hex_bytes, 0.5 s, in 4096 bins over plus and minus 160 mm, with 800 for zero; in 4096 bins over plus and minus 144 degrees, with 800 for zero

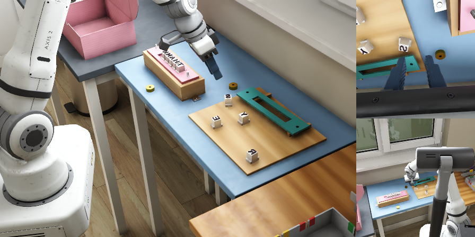R 32 776 1256, 35 94 -1, -29 11 95, 30. Camera 877, -5 59 80, 100 9 0

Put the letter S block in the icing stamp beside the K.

8157069BE7EB801899BA2
